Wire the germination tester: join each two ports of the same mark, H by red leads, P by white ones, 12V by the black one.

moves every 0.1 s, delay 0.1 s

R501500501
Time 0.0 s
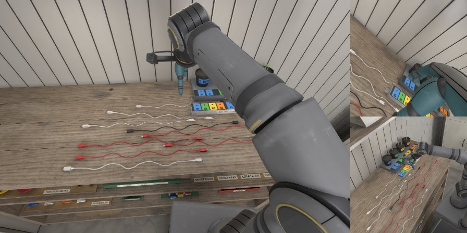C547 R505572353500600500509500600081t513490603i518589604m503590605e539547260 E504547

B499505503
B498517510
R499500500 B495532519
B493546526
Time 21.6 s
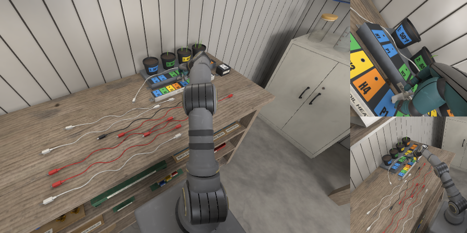C549 R512627435500598521447483583012t513522605i513557606m505536560e516572328 E470549

R503495503483534519500m500501505
R503495503483534518500i500499500m500501505
R503496502484532518500m500501503
R502496502488524513500
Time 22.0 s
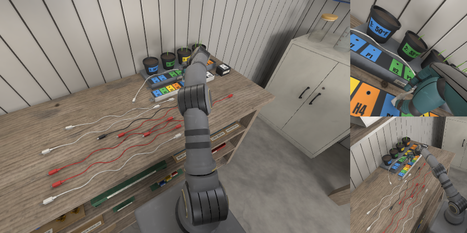C549 R512625435485599505483492598011t513523605i513556605m505537565e513575330 E470549

hold
Rm500500499
Rm500500498
hold
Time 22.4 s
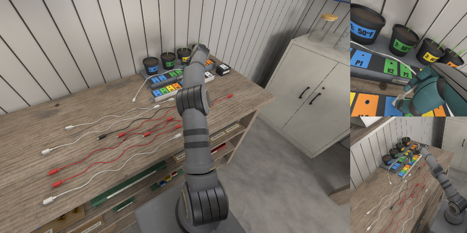C549 R512624435476597500499499600011t513523605i513555605m505537565e512578332 E470549

Rm500500498
Rt500503500i500497500m500499498
R500501500t500505500i500495500
R500502500t500505500i500495500
Rt500505500i501494500
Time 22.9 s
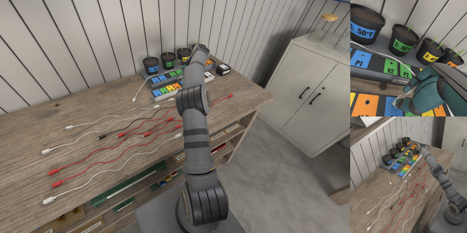C549 R512625435476597500499499600006t513526605i513552606m505536562e512578332 E470549

Rt500505500i501494500
R500501500t500503500i501494500
R500502500t500499500i501494500
R500504500i501494499
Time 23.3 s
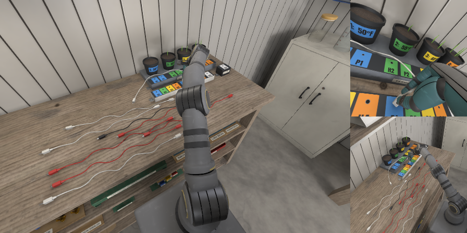C549 R512625435476597500499499600000t513529605i514547606m505536562e512578332 E470549

R500505500t500503499i500497499
Rt500508498i501494498m500500499
Rt500510497i501493497m500500497
hold
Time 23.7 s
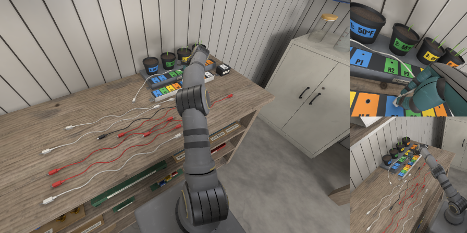C549 R512625435476597501499499600000t513528605i514544606m505536562e512578332 E470549

Rm500500497
Rm500500497
hold
R500503501
R500500501m500500497
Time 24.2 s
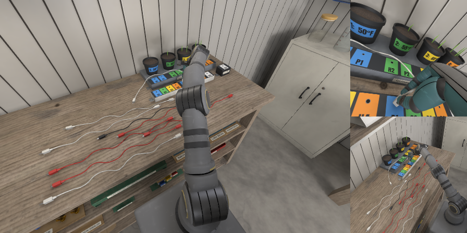C549 R512625435476597501499499600000t513529604i514545605m505536557e512578332 E470549

R500498501
R500497500
hold
R500499500
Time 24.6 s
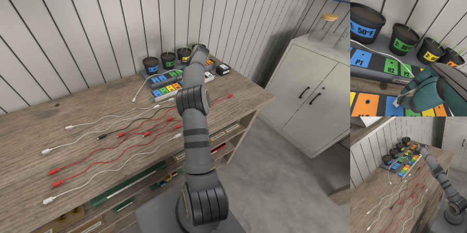C549 R512625435476597500499500600000t513529604i514545605m506536555e512578332 E470549

R500501500
hold
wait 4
R501501500
R501504501
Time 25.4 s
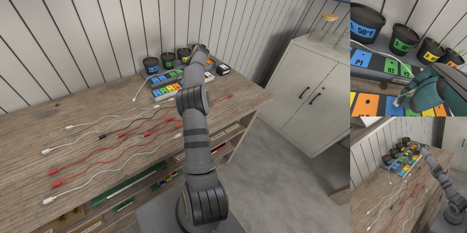C549 R512625435476597500499499600000t512530604i514544605m506536555e512578332 E470549

R501506501
R501509501
R500512500
R500515500
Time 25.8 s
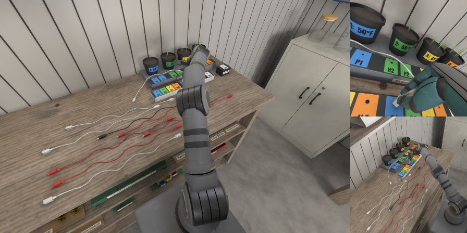C548 R512625436476597501499499600000t513529604i514544605m506536555e512578332 E470549

R500517501e496504502
R501515501e496505502
R501516501
R501517501
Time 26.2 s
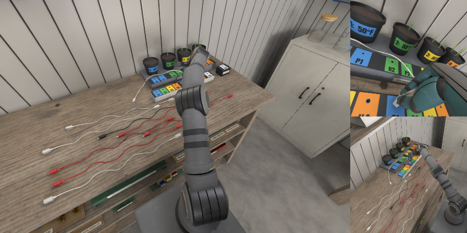C548 R512627436476597502499498600000t513529604i515543605m506536555e512578333 E470549

R501516501
R501511500
R501507500
R501506500
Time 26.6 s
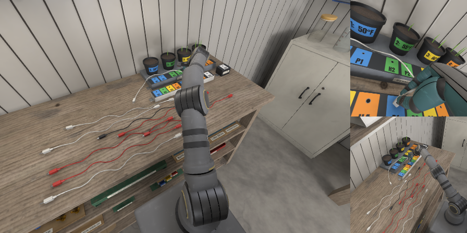C548 R512626436476597502499498600000t513529604i515542605m506536555e511578333 E470549

hold
R501506501
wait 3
R500502501t500508498m500501500
R500499501500500500500t500503499i500502500m500501501
Rt500492500i499514501m500500505
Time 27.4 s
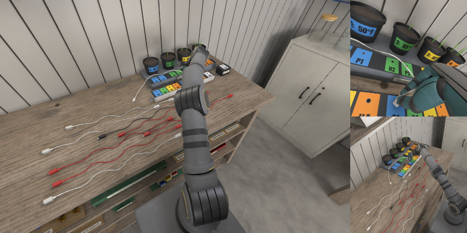C548 R512626435476597501499499600000t513529604i515543605m506537554e511578332 E470549

R500498500t500485500i498522501m500501506
Rt500484500i498522500m500500505
R500496499m500500504
R502492496t500495500i500505500
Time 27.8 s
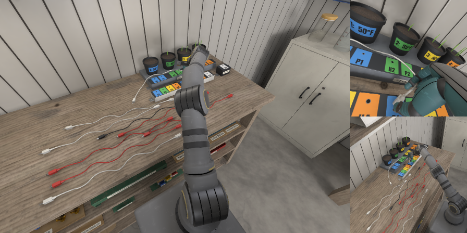C549 R512626435476597501499499600022t513516604i513563606m506537560e511578332 E470549

R504488493i500501500
R504483493
R501479494i500499500
R495474490500499499500
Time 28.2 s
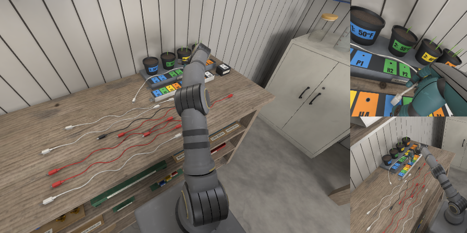C549 R513622433476597501499499600026t513512604i513566605m506537562e511576330 E470549

R489470483501498497500
R483472473502495491500
R477478466503493484500
R474487461504490478500
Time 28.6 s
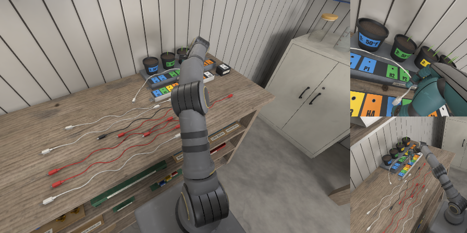C549 R510614428481598502496498600026t513512604i513565605m506537562e509570326 E470549

R472496459505489475500
R472505458505488474500
R471515458505487473500
R472526459504487472500
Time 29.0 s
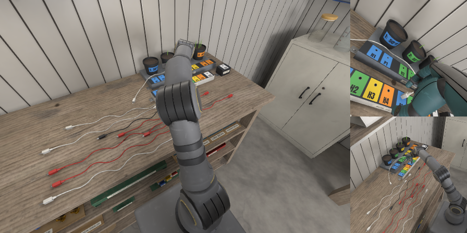C549 R502613416507600506484495599026t513512604i513565605m506537562e501559312 E470549

R473536461504487472500
R476540466504488473500e468500471
R480539472504489476500e465506476
R486531481504491481500
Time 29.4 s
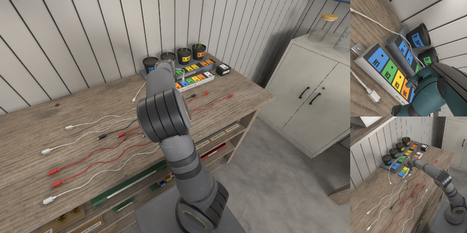C549 R494623404534593513470498595026t513512604i513565605m506537562e494556300 E470549

R492522489503494487500
R497512495
hold
hold
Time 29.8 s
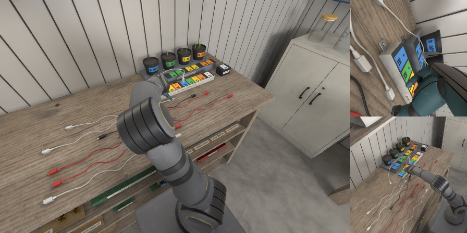C549 R492630400546587519463500593026t513512604i513565605m506537562e486558296 E470549

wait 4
R500501501
hold
hold
hold
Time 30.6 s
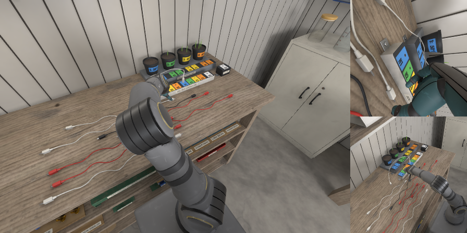C549 R492631401546587519463500593026t513512604i513565605m506537562e485559296 E470549

R500500500500499499500
R501502500502496496500
R503503501504493492500
R504505501506491488500
R505505501507490487500
